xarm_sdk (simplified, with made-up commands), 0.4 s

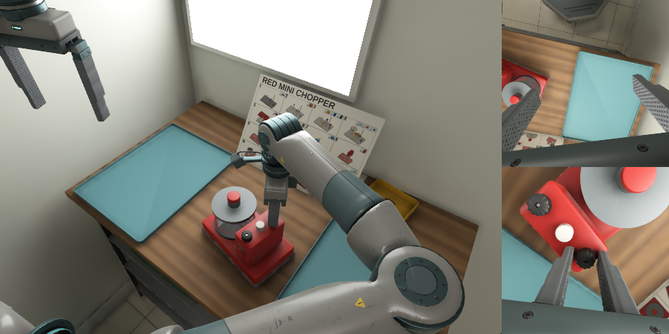R 531 -378 146, 0 0 -100, 98 17 0, 33. L 435 0 461, 0 0 -100, 0 100 0, 128. Camera 48 -456 803, 68 19 -71, 27 -96 0
right.set_servo_cartesian([531.3, -377.6, 146.2, 179.8, -0.1, 100.0])
right.set_gripper_position(221)
left.set_servo_cartesian([435.0, -0.5, 461.0, 179.9, -0.1, -180.0])
left.set_gripper_position(850)

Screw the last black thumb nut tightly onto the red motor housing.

right.set_servo_cartesian([530.9, -377.8, 147.0, 179.9, 0.2, 153.7])
left.set_servo_cartesian([435.0, -0.4, 460.9, 180.0, -0.1, -180.0])
